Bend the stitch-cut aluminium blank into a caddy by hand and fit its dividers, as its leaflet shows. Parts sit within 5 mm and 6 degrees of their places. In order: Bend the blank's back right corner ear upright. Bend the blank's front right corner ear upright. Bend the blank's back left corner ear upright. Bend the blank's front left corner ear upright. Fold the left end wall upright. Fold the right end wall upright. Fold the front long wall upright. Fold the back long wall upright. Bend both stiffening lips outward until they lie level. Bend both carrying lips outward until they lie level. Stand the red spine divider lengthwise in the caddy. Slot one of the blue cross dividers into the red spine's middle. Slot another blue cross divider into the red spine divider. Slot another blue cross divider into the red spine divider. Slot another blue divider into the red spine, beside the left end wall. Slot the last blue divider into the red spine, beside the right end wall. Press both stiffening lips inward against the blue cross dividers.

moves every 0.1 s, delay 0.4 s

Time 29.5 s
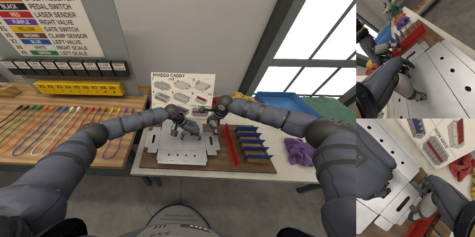C547 R546644352505588453490547588036t515513609i515585610m506544574r490540566l478539560e602572297 L515647344501600501400500506056t516502624i514405625m506456572r490460563l479461557e422591313

Lt500495501i501503501m500500497r500499498l500499498
Lt500497500i501501500l500499499
Ri501492499 Lt500498500i501500500m500500501r500498501l500499501
R500501500 Lt499499500i500499500m500500503r500499502l500500502
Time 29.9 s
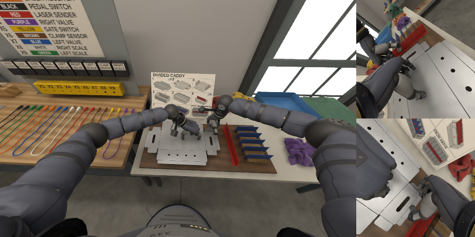C547 R546643352505588454490547588034t515513609i515580609m506544574r490540566l478539560e602572297 L515647344501600501400501506049t516498624i514410626m506456568r490460560l479460554e421591313

R500490506 L495520499t499500500m500500504r500500503l500501503
R500480510501499500500i501493499 L495519499i500498500m500500504r500501503l500501503
R498480500508497502500i500497500 Lm500500503r500501503
R497486488514495505500i499506502 L496518499t500501500m500500503l500500502
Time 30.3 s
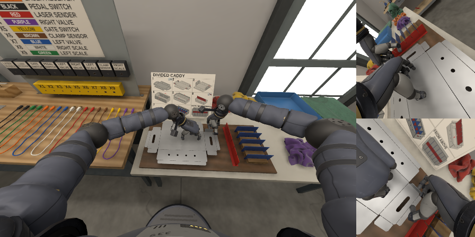C547 R546643352505589454490546588033t515513609i515579609m506544574r490540566l478539560e602572297 L515647344501600501400501506050t516498624i515410626m506456565r490459558l479459553e421591313

R498493480516494506500i499507502 Li501499500r500500502
R497497479517494506500i499506501
R495498479517494506500 Lm500500501l501500501
R495498479517494506500e522501472 Li501498500
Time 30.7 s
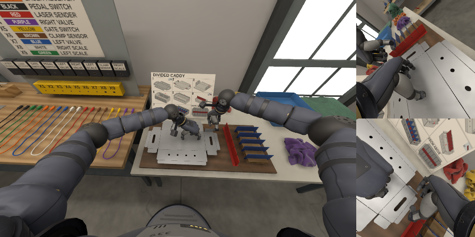C547 R545636353505591459488541590030t515513609i516573609m506544574r490540566l478539560e604569296 L515647344501600501400501506049t515497624i514409626m506456570r490459562l478460556e422591313

R496499479517494506500
R497499479516494505500
R496499479516494505500
R496499480517494506500 Lr500500501
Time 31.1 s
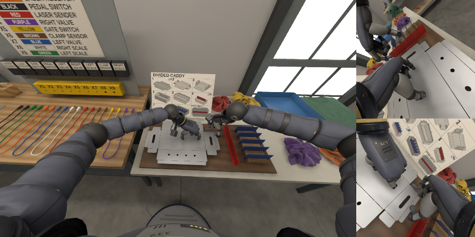C547 R543633345500599484477515596033t515513609i515580611m506544574r490540566l478539560e615570284 L515647344501600501400501506049t515498624i514409625m506456572r490460564l478460558e421591313

R497500480517494506500
R497502480517494506500
R496509481517494506500
R496518482516494505500
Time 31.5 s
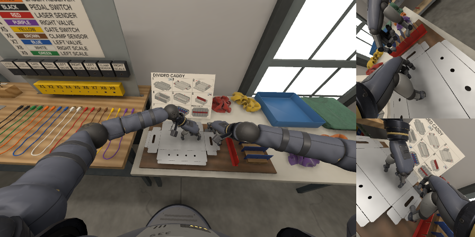C547 R541632336493599510468488594034t515513609i515580611m506544574r490540566l478539560e623573272 L515647344501600501400501506049t515497624i514409625m506456573r491459564l479460558e421591313

R498532489510496503500
R500541497504499502500
R500539502e493519501
R500531504500500500500
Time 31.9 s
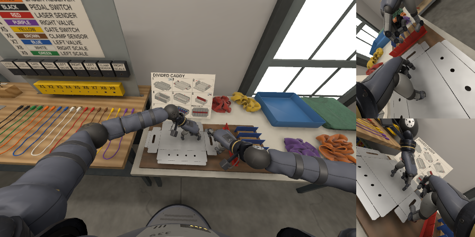C547 R539632327483592534462462584034t515513609i515580611m506544574r490540566l478539560e627577258 L515647344501600501400501506049t515497624i514409625m506456573r491459565l479460558e421591313

R501518512
R501507519
R501498516
R501493508
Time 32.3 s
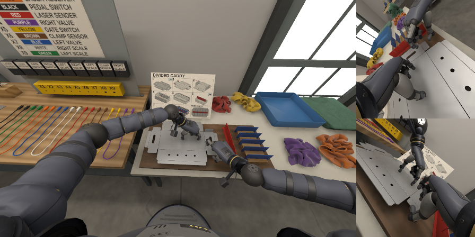C547 R538647324479588542461453579034t515513609i515580611m506544574r490540566l478539560e626586254 L515647344501600501400501506049t515497624i514409625m506456573r491459565l479460558e421591313

R500491502
R500489502
R500489503t499502499
R500489505t499503498
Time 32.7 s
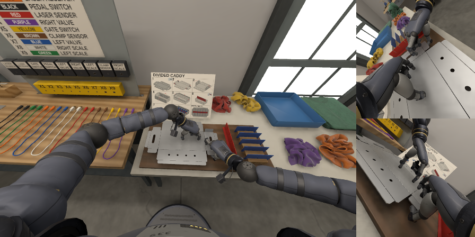C547 R538651329479588542461453579034t515513610i515580611m506544574r490540566l478539560e624588256 L515647344501600501400501506049t515497624i514409625m506456573r491459565l479460558e421591313

R500490506t499504498
R501491508t499504497
R501493510t499505497
R501495512t499505497
